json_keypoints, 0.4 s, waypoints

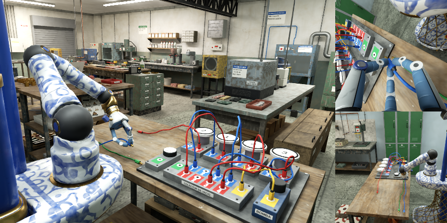R 352 96 953, -7 -71 -70, 6 70 -71, 10, tips 0 -15 143, 11 4 144, -11 4 144. Base. Camera -281 -651 1363, 74 62 -26, 65 -76 3
{"arm": {"points": [360.1, 181.6, 1037.0, 351.2, 86.0, 963.4, 353.1, 106.9, 942.1], "thumb": [0.0, -15.0, 142.9], "index": [11.1, 4.4, 144.3], "middle": [-11.1, 4.4, 144.2]}, "base": [0.0, 0.0, 0.000]}

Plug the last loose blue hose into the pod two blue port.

{"arm": {"points": [432.6, 201.1, 1125.3, 395.6, 132.4, 1033.1, 407.8, 152.7, 1017.4], "thumb": [0.0, -3.4, 136.9], "index": [-15.9, -5.5, 125.3], "middle": [15.9, -4.6, 125.2]}, "base": [0.0, -0.2, 0.000]}
